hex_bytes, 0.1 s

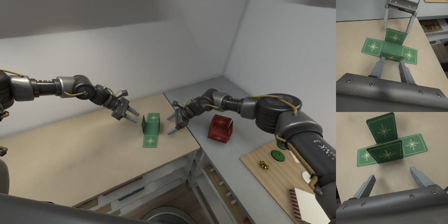R 7 590 451, -67 74 0, 1 1 100, 96. L -173 524 454, 67 74 -1, -1 -1 -100, 40. Base. Camera 1422, 0 73 69, 100 0 0

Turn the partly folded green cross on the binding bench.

80080080080080080020F81E8228058A87AC719A39800800800
